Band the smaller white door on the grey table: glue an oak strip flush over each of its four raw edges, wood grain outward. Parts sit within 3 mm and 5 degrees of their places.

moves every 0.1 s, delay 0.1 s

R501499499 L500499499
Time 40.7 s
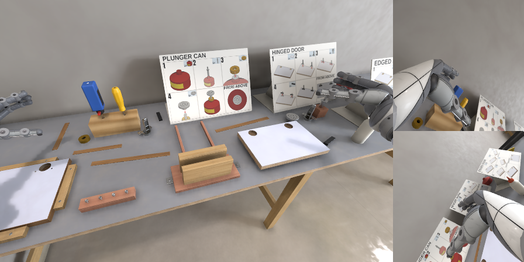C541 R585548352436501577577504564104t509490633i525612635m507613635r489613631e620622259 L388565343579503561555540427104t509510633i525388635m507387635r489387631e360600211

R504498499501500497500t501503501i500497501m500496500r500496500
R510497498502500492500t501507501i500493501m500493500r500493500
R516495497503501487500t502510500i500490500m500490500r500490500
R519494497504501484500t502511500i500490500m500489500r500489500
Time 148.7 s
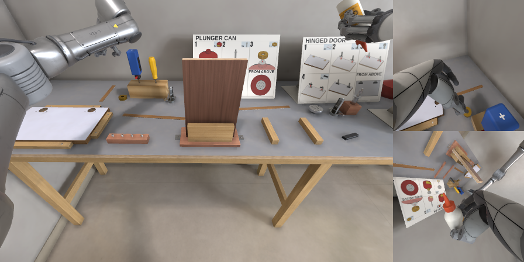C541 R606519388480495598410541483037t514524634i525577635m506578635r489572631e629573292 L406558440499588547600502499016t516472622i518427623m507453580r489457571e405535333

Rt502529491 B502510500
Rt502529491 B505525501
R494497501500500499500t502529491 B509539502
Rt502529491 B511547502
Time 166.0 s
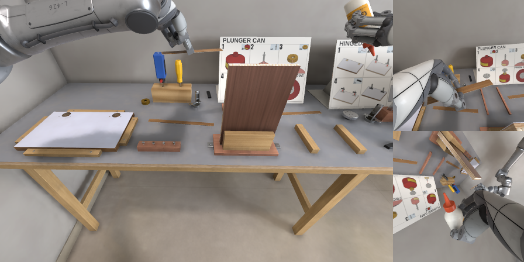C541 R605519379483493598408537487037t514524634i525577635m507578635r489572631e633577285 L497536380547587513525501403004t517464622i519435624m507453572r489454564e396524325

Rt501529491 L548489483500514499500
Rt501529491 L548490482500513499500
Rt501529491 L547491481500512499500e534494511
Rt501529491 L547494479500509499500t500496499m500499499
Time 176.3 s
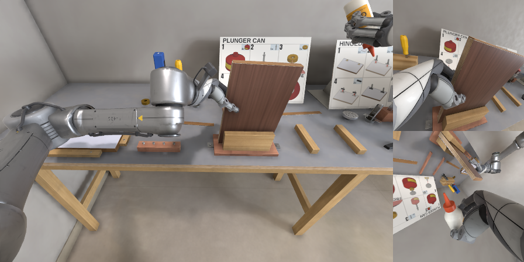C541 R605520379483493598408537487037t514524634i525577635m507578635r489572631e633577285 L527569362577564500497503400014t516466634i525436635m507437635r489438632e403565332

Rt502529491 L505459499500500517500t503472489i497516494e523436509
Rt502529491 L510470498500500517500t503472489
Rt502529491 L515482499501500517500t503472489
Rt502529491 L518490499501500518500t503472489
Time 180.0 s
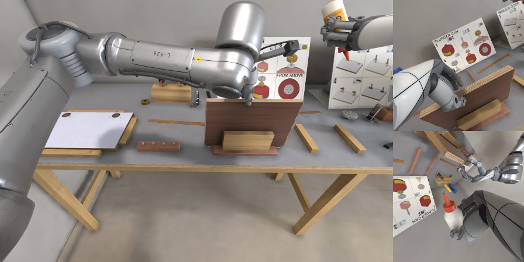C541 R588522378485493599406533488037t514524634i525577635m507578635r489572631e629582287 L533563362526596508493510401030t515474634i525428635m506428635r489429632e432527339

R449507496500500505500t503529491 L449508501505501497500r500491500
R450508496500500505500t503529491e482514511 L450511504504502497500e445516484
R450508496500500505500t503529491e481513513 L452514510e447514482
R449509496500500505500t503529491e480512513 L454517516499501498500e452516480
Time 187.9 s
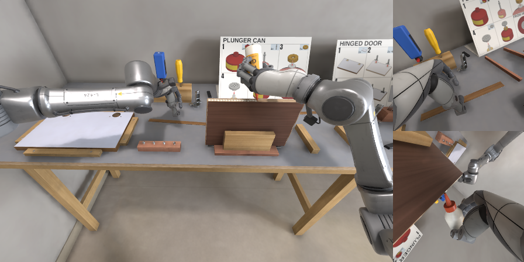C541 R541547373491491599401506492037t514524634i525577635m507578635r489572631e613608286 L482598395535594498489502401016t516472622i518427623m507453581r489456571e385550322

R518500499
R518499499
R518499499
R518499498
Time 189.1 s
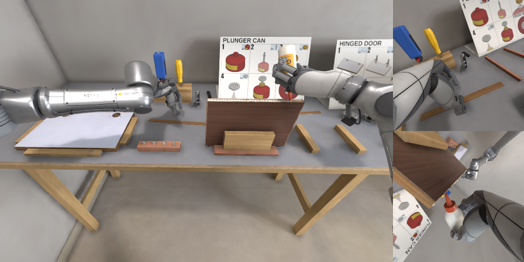C541 R566547373491491599401506492037t514524634i525577635m507578635r489572631e623608275 L482598395535594499489503401016t516472622i518427623m507453581r489456571e385551322

R517499499
R518493499
R519481500500500499500
R523472503498498497500
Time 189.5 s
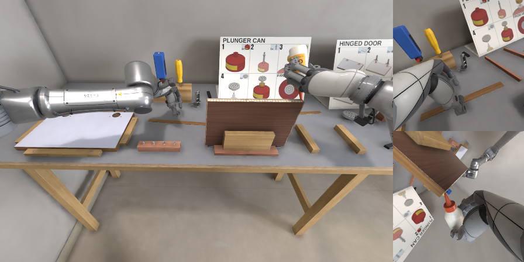C541 R574546373491491599401506492037t514524634i525577635m507578635r489572631e625607273 L482598395535594499489503401016t516472622i518427623m507453581r489456571e385551322

R533470510495494494500
R540471515494491490500
R542472517493491489500
R538475516493492490500
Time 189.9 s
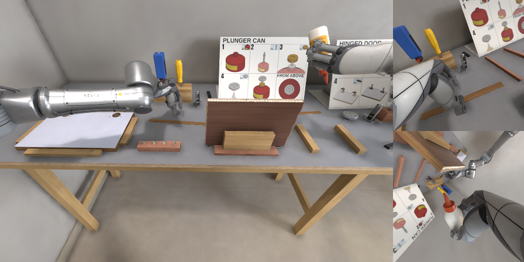C541 R588535377482498598403515482037t514524634i525577635m507578635r489572631e631591279 L482598395535594499489503401016t516472622i518427623m507453581r489456571e385551323

R530479512494493492500
R519486507496496494500
R508493502
hold
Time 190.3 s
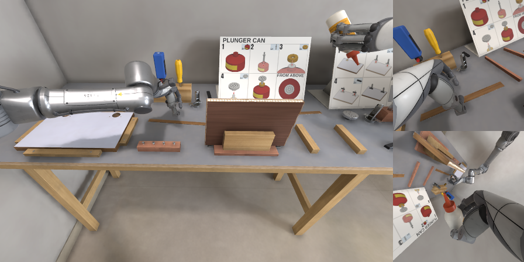C541 R601527383471509595408524469037t514524634i525577635m507578635r489572631e634573286 L482598395535594499489503401016t516472622i518427623m507453581r489456571e384550322

hold
hold
hold
R498499499 L499499499
R497499499 L498499500
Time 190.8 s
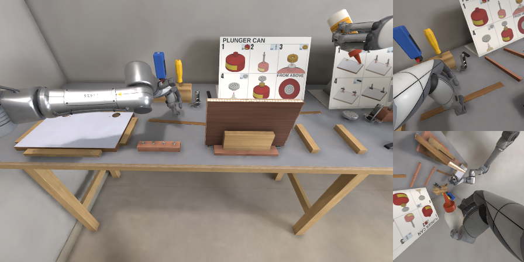C541 R602526383472510595408525470037t514524634i525577635m507578635r489572631e634572286 L481598395535594499489503401016t516472622i518427623m507453581r489456571e384550322

hold
hold
hold
L499512498
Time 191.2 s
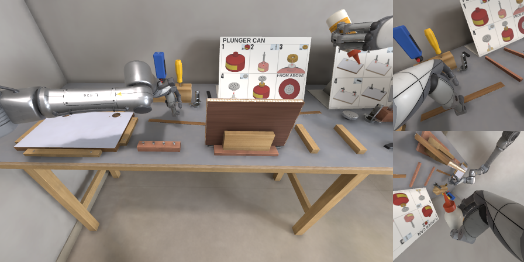C541 R601526383472510595408525470037t514524634i525577635m507578635r489572631e634572286 L481598395535594499489503401016t516472622i518427623m507453581r489456571e384550322

L499524498
L500529499500501500500
L500527499
R499498499 L499520498
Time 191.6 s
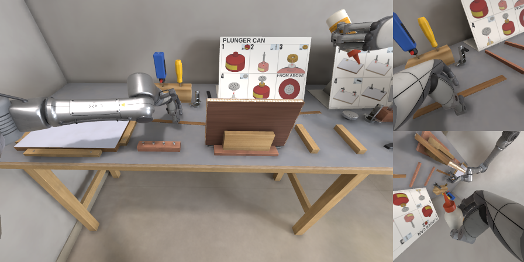C541 R601527383472510595408525470037t514524634i525577635m507578635r489572631e634572286 L481608395534594498488502401016t516472622i518427623m507453581r489456571e385556322

L499512498
L500505498
hold
hold
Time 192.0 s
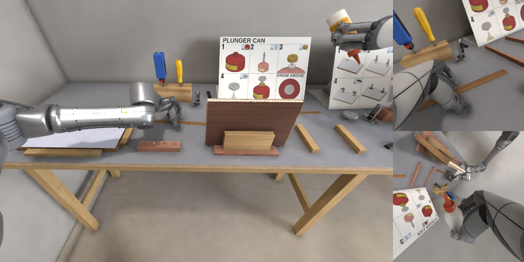C541 R601526383472510595408525470037t514524634i525577635m507578635r489572631e634572286 L481613395535594498488502401016t516472622i518427623m507453581r489456571e385560322

hold
Lt500497501i500503500
Lt500496500i500505500
hold
Lt501496500i501505500
L499500500t501496500i501505500
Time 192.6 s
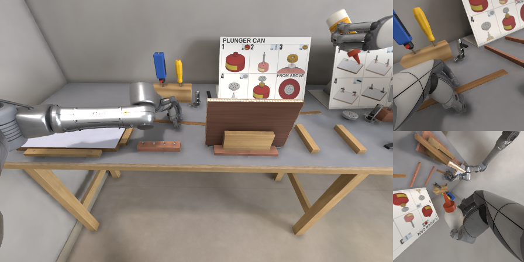C541 R601526383472510595408525470037t514524634i525577635m507578635r489572631e634572286 L481613395535594498488502401010t517469622i518431624m507453580r489456571e385560322

hold
Lt500496500i500505500
Li500504501
Lt500501500i499500500
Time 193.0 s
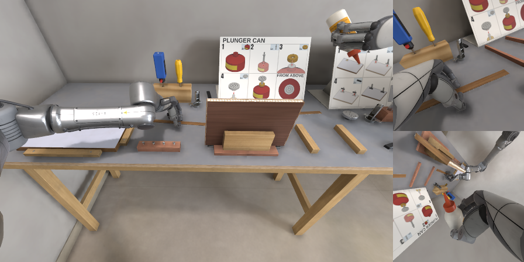C541 R601526383472510595408525470037t514524634i525577635m507578635r489572631e634572286 L481613395535594498488502401005t517465622i519435623m507453580r489456571e385560322

Lt500498499i500503498m500500499r500500499
R499499499 Lt500497499m500500496r500500497
hold
L499499499m500500496r500500497
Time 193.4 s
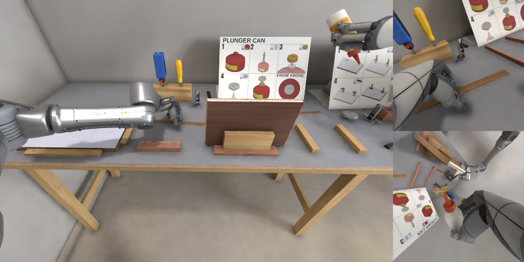C541 R601526383472510595408525470037t514524634i525577635m507578635r489572631e634572286 L481613395535594498488502401004t517465622i519436623m507453580r489456571e385560322

L499497499i501504499m500500497r500500497
L500494499i500503499m500500497r500500497
L500491499t500498499r500499498
L499489499
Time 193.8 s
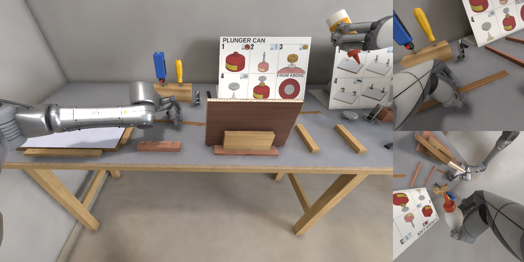C541 R601526383472510595408525470037t514524634i525577635m507578635r489572631e634572286 L481612395535594498488502401004t517465622i519436624m507453575r489456566e385560322

L499486499e501488502
L500483499e502488502
Re496501504 L500481499e502489502
L499484499
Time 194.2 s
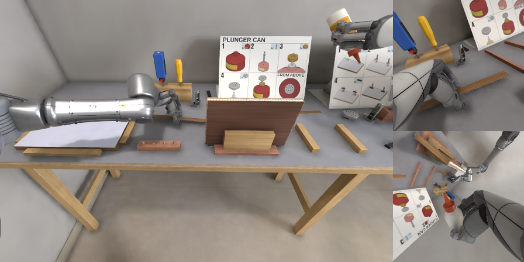C541 R601527383472510595408525470037t514524634i525577635m507578635r489572631e634572286 L481606395535594498488502401004t517465622i519436624m507453574r489455565e384556322

L499493499
hold
hold
L502486498
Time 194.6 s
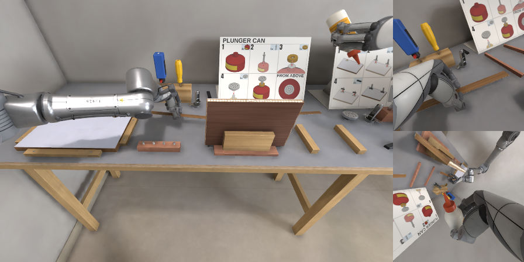C541 R601527383472510595408525470037t514524634i525577635m507578635r489572631e633573287 L481603395535594498488502401004t517465622i519436624m507453574r489455565e384553322

L506472496
L517466491500499500500
L528466487
L534466485500499500500
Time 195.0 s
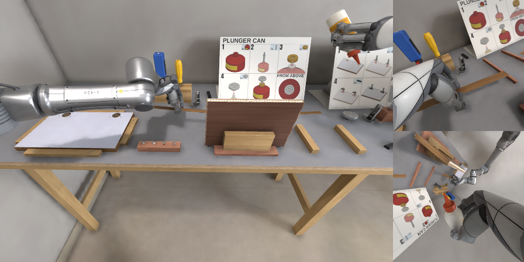C541 R601527383472510595408525470037t514524634i525577635m507578635r489572631e633573287 L485593393535594499489503401004t517465622i519436624m507453574r489455565e386549324

L535466485e524483514
L534466484500499500500e525481513
L533466484500499500500e528482513
L534466485500499500500t500497500e529481512
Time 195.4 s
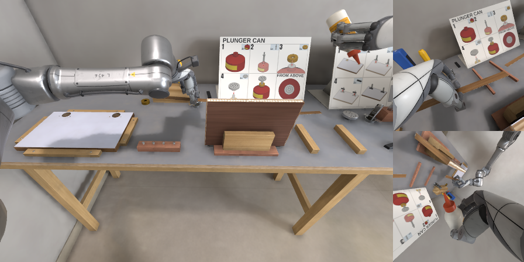C541 R601526383472510595408525470037t514524634i525577635m507578635r489572631e633573287 L500578387535594499491503400004t517465622i519436624m507453574r489455565e396541329

L534467485500499500500m500499499r500500499
L535470482500499499500t500496499
L536473479500499499500i501504499
L536478475501498499500m500500499
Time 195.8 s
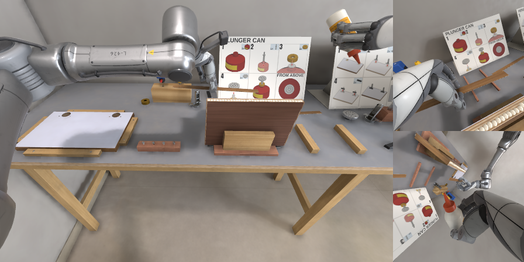C541 R601526383472510595408525470037t514524634i525577635m507578635r489572631e633573287 L514566382535594500492503400004t517465622i519436624m507453573r489455565e409533334

L536484471501498499500
L536490469500498499500e537489506
L534495469500498499500e535489504
L526501474
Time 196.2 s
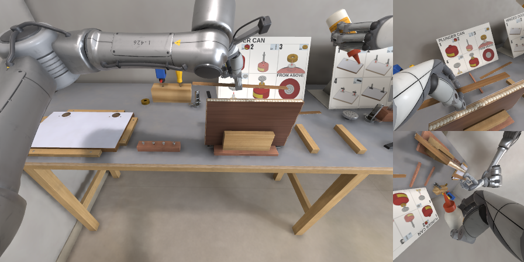C541 R601526383472510595408525470037t514524634i525577635m507578635r489572631e633573287 L532558369537593501496503400004t517465622i519436624m507452572r489455564e424527337

L517505482500499500500
L507504491
L501501496t500497499i500503498
Lm500500501
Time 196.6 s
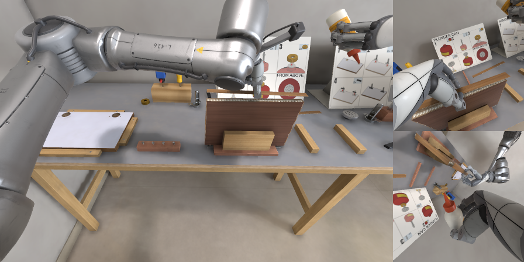C541 R601526383472510595408525470037t514524634i525577635m507578635r489572631e633572287 L541559361537593502498503400004t517465622i519436624m507452572r489455564e432525338

hold
L499500499500500499500r500500501
L498504499500499498500
L498509499500498498500
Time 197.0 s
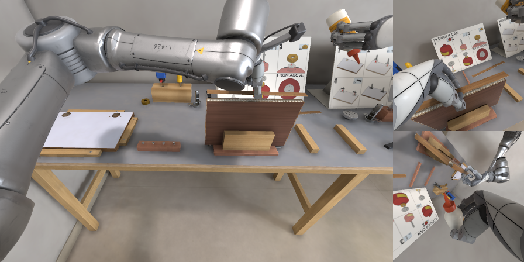C541 R601526383472510595408525470037t514524634i525577635m507578635r489572631e633572287 L541559361537593502498503400004t517465622i519436624m507452573r489455564e432526338

L498509499500498499500
L498508499
L499505499
L499504499
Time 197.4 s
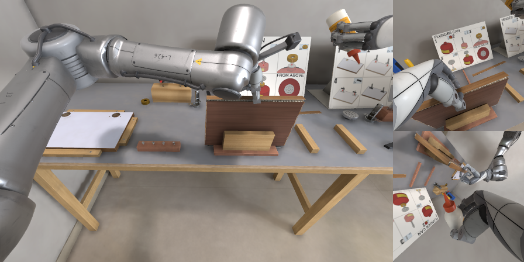C541 R601526383472510595408525470037t514524634i525577635m507578635r489572631e633572287 L541563361539592503500503400004t517465622i519436624m507452573r489455565e432529339

L499503499
Rt507530491m499488496 L499502499
hold
L499501499
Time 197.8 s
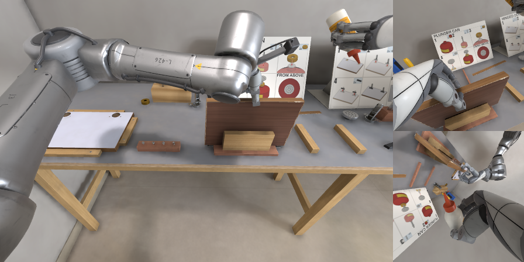C541 R601526383472510595408525470037t514524634i525577635m507578635r489572631e633572287 L541565361539592503500503400004t517465622i519436624m507452573r489455565e432530339

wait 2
L499500499t500498500i500502500
L499499499t500499500i500501500
Lt500501500i500499500
L499498499
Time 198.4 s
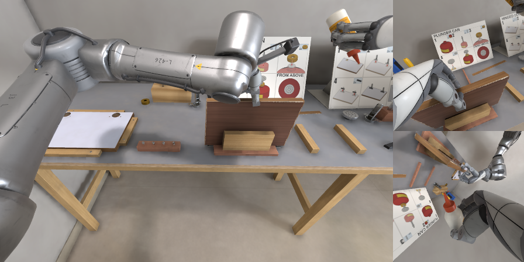C541 R601526383472510595408525470037t514525634i525577635m506578635r489572631e633572287 L541565361539592503500503400004t517465622i519436623m507452573r489455565e432530339

L499495498t500502500i500498500
L498492496t499503500i499496500m500500502r500500502
L498494492i499495500r500501504
L499497488m500499504r500501504
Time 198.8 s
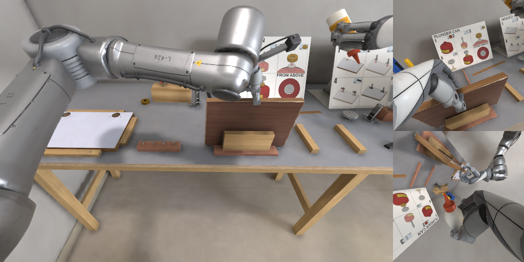C541 R601526383472510595408525470037t514525634i525577635m506578635r489572631e633572287 L541563360539592503500503400007t517467622i519434623m507452573r489455566e432529339

L499500490m500500502r500501504
L499503494m500500502
L499504497m500500502
L499504499
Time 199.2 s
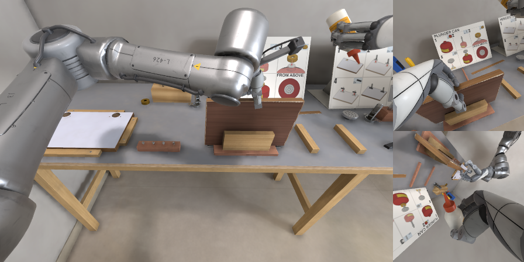C541 R601526383472510595408525470037t514525634i525577635m506578635r489572631e633572287 L541564357539592503500503400011t517468622i518430623m507452577r489457571e432529339

Lm500500502
hold
Li500499501m500500502
Lm500500502
L498499499t499502500i499497501
L497491498t499506500i499492501
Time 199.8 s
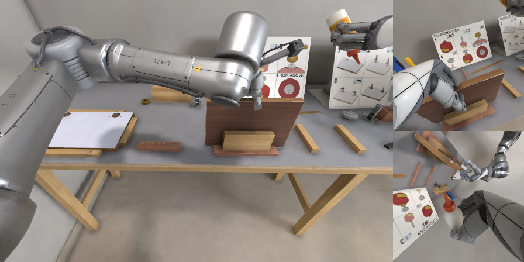C541 R601526383472510595408525470037t514525634i525577635m506578635r489572631e633572287 L541564357539592503500503400011t517468622i518431623m507452580r489457571e433529339

L496481499t499507500i498490501e497488497
L493477499t499505500i499494500e495485496
L492480499i500499500
L494488499
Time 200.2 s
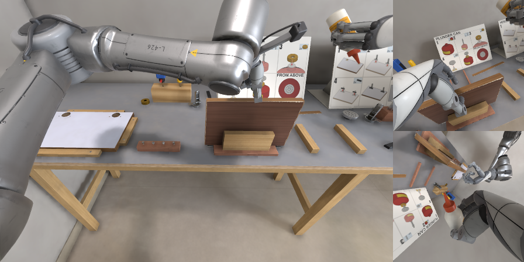C541 R601526383472510595408525470037t514525634i525577635m506578635r489572631e633573287 L539557357539592503500503400022t516475622i517421624m507452580r489457571e431525338

Li500502500
L499499499
hold
hold
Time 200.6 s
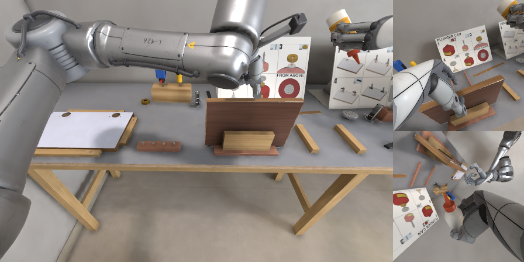C541 R601527383472510595408525470037t514525634i525577635m506578635r489572631e633573287 L538555357539592503500503400021t515475622i517423624m507452580r489457571e430523337

Lt499503503i500495504m499501504r500500501
Lt497512510i501484511m499499522r500502514
Lt495525512i504473511m498477544r498489542
Lt495528508i504474507m499442549r497458557
Lt496523501i506482501m500444532r498432544
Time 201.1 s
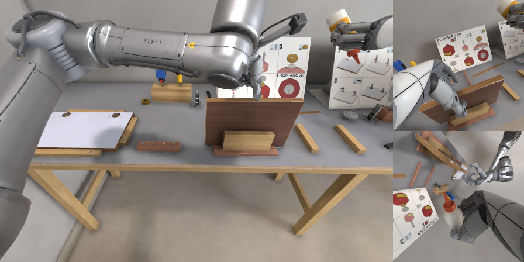C541 R601526383472510595408525470037t514525634i525577635m506578635r489572631e633572287 L538555357539592503500503400042t513487632i518407634m506451603r489459588e430523337

Li505492499m502461510r499440519
Lt499506499i504497499m501481500r502472502
Lr502489499
Lm500494500
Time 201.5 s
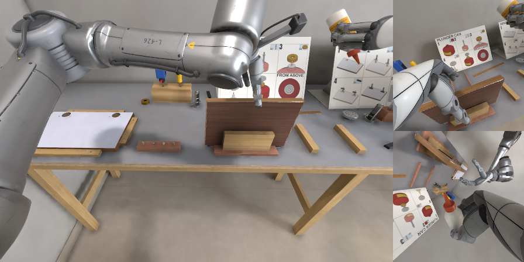C541 R601526383472510595408525470037t514525634i525577635m506578635r489572631e633572287 L538555357539592503500503400101t509509633i524391636m506393635r487391632e430523337

L493501500500500498500t501494501i500498499m500507500r501502499
L481506502500500494500t502490501i500502499m500511500r500508499
L469511505499500490500t502488501i500505499m500512500r500511500
L460516507499501487500t502489500i500506499m500510500r500510500
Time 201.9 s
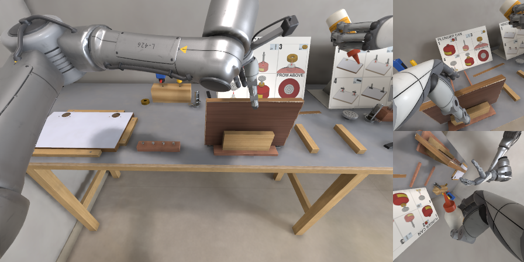C541 R601527383472510595408524470037t514525634i525577635m506578635r489572631e632573287 L535557357542591503500503400095t510505634i525393637m506394635r489393631e425526337

L457520507499501485500t502490500i500507499m500510500r500511500
L457525506498501484500t502490500i500509500m500511500r500511500e440543480
L461529504498501484500t502489500i500510500m500511500r500511500e442545476
Re499500501 L465534502499501484500t502490500i500511500m500511500r500511500e450550472
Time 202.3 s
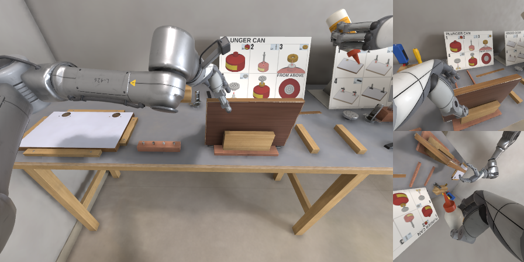C541 R601526383472510595408525470037t514525634i525577635m506578635r489572631e633572287 L521564360558581501499502400074t511493634i525401635m506405635r489404631e400543331

L476535501500501484500t502490500i500511500m500511500r500511500e464553474
L496533501500501486500t501491500i500511500m500505500r500506500
L511528501501501489500t501493500i500511500m500505500r500505500
L518520500502501493500t500498500i500505500m500503500r500504500
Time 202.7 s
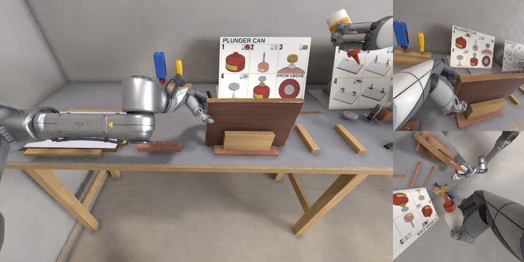C541 R601526383472510595408525470037t514525634i525577635m506578635r489572631e633573287 L510578361575566499498501400048t513481634i525415636m506419635r489418631e385565322

L516512499502500496500t500501500i500501500m501500500
Lt500496499i500503499m500502499
Lt500500501i500502500m500501500
Lt500499500i500501500m500501500
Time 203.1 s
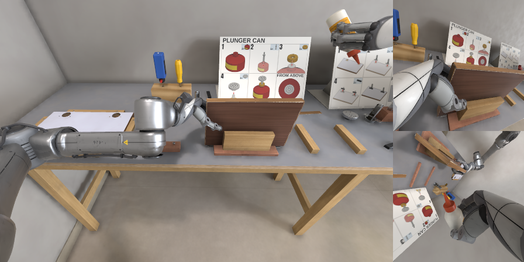C541 R601527383472510595408525470037t514525634i525577635m506578635r489572631e633573287 L516585361581559500497503400040t514477634i525421636m507422635r489423631e389576322

Lt500494499i500504500m500502500
Lt501497500i500502500m500502500r500503500
L500499499t501496500i500505500m500505500r500505500
Lt500498500i500504500r500505500
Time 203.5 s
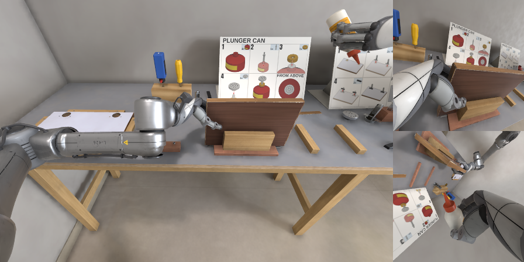C541 R601527383472510595408525470037t514525634i525577635m506578635r489572631e633573287 L516585362581559500497504400031t515472634i525426635m506424635r489423631e389576322

Lt501496500i500505500m500504500r500505500
Li500505500m500505500r500505500
Lt500497500i500504500r500505500
Lt500497500i500505500m500505500r500505500
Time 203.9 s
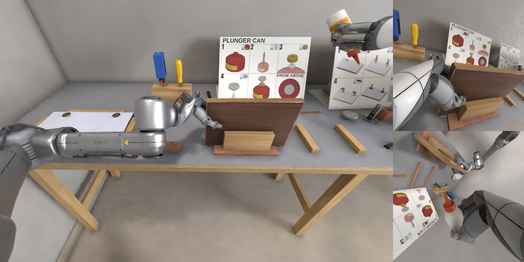C541 R601527383472510595408525470037t514525634i525577635m506578635r489572631e633573287 L516585362581559500497504400023t515469634i525431635m506429635r489430631e389576322

Lt500497500i500505500m500505500r500505500
Lt501497500i500505500m500505500r500505500
Lt500501500i500499500m500505500r500505500
Lt500496499i500503499m500501500r500501500
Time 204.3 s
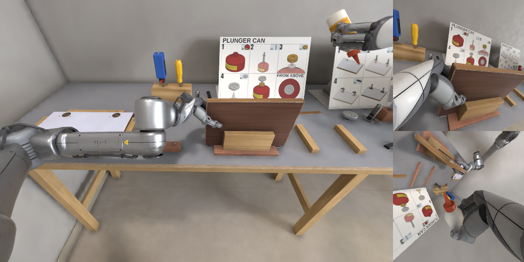C541 R601527383472510595408525470037t514525634i525577635m506578635r489572631e633573287 L516585362581559500498504400017t516468634i525435636m506435635r489436632e389576322

Lt502484495i499509497m500502498r500502499
Lt503474491i498515495m500505497r500504498
Lt503471489i498516494m500507496
L499493499500500501500t503472490
